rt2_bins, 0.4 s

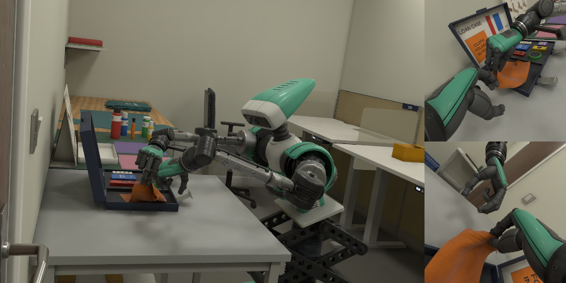R 705 251 107, 36 41 -84, 15 86 49, 0, tips 15 36 125, 24 47 125, 7 48 126, -10 43 56, -22 42 51. L 633 327 114, -13 -41 -90, -80 58 -14, 42, tips 15 -18 124, 24 -75 125, 6 -75 125, -10 -40 66, -22 -39 59. Base. Camera 917 1695 541, -27 -94 -19, -96 25 12

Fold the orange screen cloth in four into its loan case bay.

0 128 128 128 128 128 128 255 128 128 128 128 128 128 128 128 128 128 128 128 128 128 128 152 125 121 95 165 154 143 128 128 128 128 128 128 128 128 128 128 128 128 128 128 128 128 128 128
